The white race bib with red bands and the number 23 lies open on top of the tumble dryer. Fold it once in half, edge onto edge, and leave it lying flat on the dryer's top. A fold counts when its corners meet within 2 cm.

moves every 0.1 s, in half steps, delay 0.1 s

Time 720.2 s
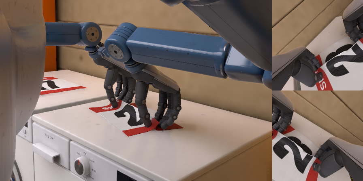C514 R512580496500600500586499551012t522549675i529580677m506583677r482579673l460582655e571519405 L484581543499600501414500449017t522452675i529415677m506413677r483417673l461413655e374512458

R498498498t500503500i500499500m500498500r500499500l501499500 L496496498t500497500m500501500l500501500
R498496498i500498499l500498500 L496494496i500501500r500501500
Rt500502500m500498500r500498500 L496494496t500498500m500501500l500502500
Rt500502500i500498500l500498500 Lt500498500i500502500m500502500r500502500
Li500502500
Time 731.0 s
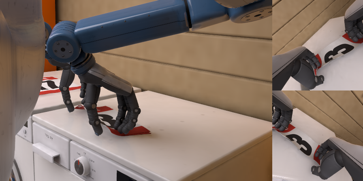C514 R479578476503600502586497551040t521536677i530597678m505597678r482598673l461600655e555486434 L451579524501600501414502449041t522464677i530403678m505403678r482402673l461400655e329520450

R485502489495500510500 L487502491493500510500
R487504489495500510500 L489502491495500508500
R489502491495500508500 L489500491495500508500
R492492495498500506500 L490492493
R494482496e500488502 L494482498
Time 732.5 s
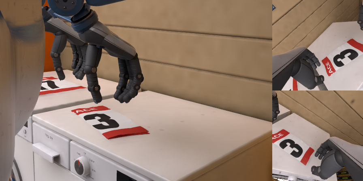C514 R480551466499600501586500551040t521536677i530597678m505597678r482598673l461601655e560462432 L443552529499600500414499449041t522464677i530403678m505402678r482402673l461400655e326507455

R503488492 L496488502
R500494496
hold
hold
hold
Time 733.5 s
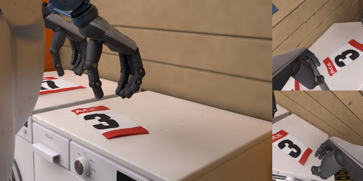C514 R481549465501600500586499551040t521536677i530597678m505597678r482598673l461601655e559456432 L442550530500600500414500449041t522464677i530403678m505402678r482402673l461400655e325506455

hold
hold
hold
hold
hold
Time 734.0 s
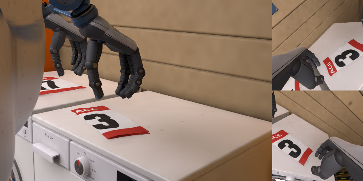C514 R481549465501600500586499551040t521536677i530597678m505597678r482598673l461601655e559456432 L442550530500600500414500449041t522464677i530403678m505402678r482402673l461400655e325506455

done
